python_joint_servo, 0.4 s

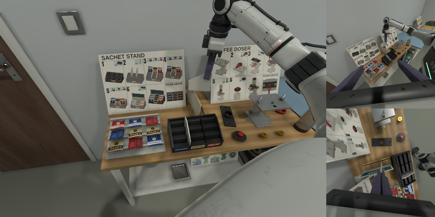R joints 72 62 -49 76 73 -110 -35, 496 -495 235, 4 -2 -100, -66 75 -4, 3. L joints 68 44 -12 135 -76 90 25, 333 82 462, 34 -78 -53, -90 -43 7, 128. Torso joints 397. Base. Camera 139 -44 570, 60 -39 -70, -54 -84 0
right.servo_j([1.262, 1.081, -0.854, 1.318, 1.276, -1.919, -0.605])
right.gripper.move(0.003)
left.servo_j([1.183, 0.774, -0.204, 2.363, -1.320, 1.567, 0.434])
left.gripper.move(0.128)
torso.move(0.397)
base.move(0.000, 0.000, 0.000)

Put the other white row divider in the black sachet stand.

right.servo_j([1.342, 1.148, -0.988, 1.436, 1.425, -1.938, -1.106])
right.gripper.move(0.000)
left.servo_j([1.185, 0.774, -0.204, 2.362, -1.320, 1.567, 0.435])
